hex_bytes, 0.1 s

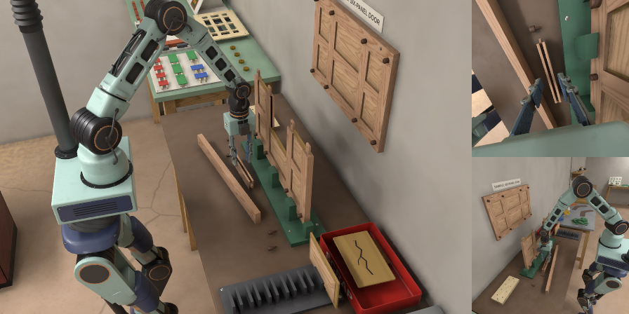R -30 1097 1389, 0 100 -3, 94 1 35, 38. Base. Camera 1953, -3 62 79, 100 5 0

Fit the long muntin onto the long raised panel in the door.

7FC805844800800800B97800800800
